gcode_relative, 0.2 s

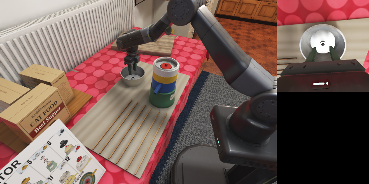R 621 -367 98, 0 0 -100, -33 -94 0, 44. Base. Camera 458 432 687, 11 -71 -69, -99 -15 0

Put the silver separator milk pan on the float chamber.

G91 G1 X-0.4 Y0.2 Z-28.6
